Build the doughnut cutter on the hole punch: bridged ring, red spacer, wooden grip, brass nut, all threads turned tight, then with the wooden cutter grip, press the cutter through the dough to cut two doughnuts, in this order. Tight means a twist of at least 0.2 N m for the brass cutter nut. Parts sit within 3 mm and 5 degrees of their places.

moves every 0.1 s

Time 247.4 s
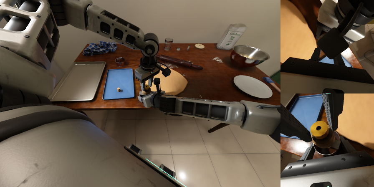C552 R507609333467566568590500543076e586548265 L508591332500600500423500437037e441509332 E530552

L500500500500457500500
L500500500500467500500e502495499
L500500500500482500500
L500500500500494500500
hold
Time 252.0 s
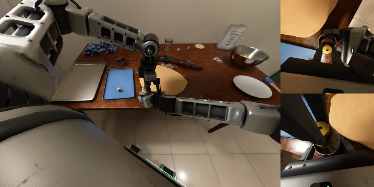C552 R507609333467566568590500543076e586549265 L508592333500600500513500401029e440515334 E530552

hold
hold
L498506500
L498501500500500500510
L499500500500500500508
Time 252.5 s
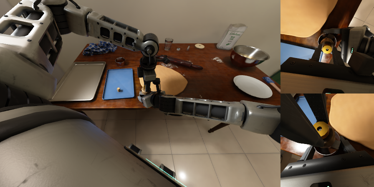C552 R507609333467566568590500543076e586548265 L508591332500600500512500401039e439515333 E530552

hold
hold
L500500500500498500500
L500500500500487500500
L500501500500474500500
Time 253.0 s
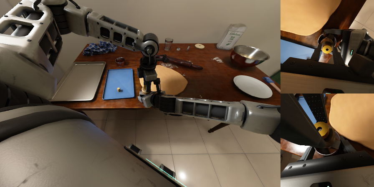C552 R507609333467566568590500543076e586548265 L508591332500600500520500402037e439515333 E530552

L500501500500462500500e502498500
L500500500500453500500
L500500500500449500500
L500500500500449500500e501498500
L500500500500449500500
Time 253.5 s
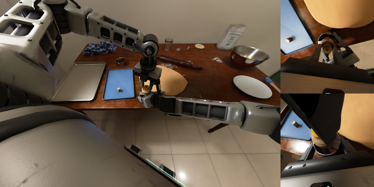C552 R507609333467566568590500543076e586549265 L508592332500600500591500459037e439515333 E530552

L500500500500448500500e502495499
L500501500500448500500
L500500500500449500500
L500500499500449500500
L500500500500449500500e501497500
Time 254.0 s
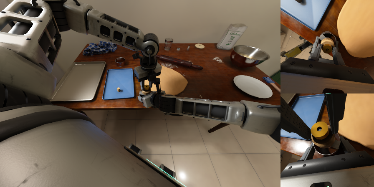C552 R507609333467566568590500543076e586548265 L508591332500600500590500543037e440513333 E530552

L500500500500449500500
L500500500500448500500
L500501500500448500500e501498500
L500500500500449500500
L500500500500449500500
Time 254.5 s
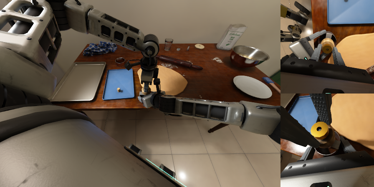C552 R507609333467566568590500543076e586549265 L508592332500600500506500600037e440512333 E530552

L500500500500449500500e501496499
L500500500500448500500
L500500500500448500500
L500500500500449500500e501495499
L500500500500449500500
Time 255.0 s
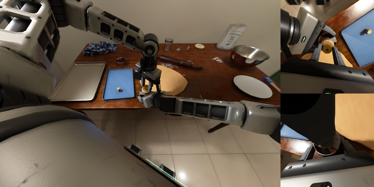C552 R507609333467566568590500543076e586548265 L508591332500600500421500562037e441510333 E530552

L500500500501449500500
L500500500500449500500
L500500500500448500500
L500500500500448500500e503494499
L500500500500449500500
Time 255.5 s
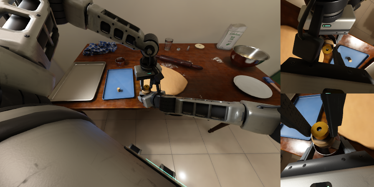C552 R507609333467566568590500543076e586549265 L508592332500600500405500470037e442508332 E530552

L500500500500449500500
L500500500500449500500
L500500500500450500500e503495499
L500500500500457500500
L500500500500467500500
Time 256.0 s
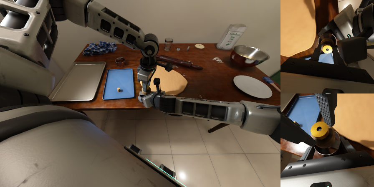C552 R507609333467566568590500543076e586549265 L508592332500600500462500408037e443506332 E530552

L500500500500481500500
hold
hold
hold
L500500500500500500463
hold
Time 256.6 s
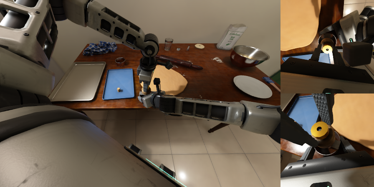C552 R507609333467566568590500543076e586549265 L508592332500600500472500404037e443506332 E530552

hold
hold
L500503500499504500500
L500508500499511500500
L500511499500518500500
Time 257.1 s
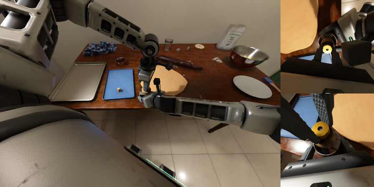C552 R507609334467566568590500543076e586549265 L508592333500600500462500408027e443506332 E530552

L499511499500526500500
L499511500499536500500
L499511500499546500500e501507502
L499511500500552500500e502504501
L499511500500554500500
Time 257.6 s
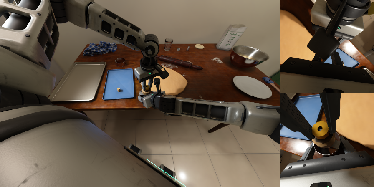C552 R507609334467566568590500543076e586549265 L508592333500600500408500461027e443507333 E530552

L499511500500555500500
L499511500500555500500
L499511500500554500500
L499512500500554500500e501507502
L499512500500555500500e502504501
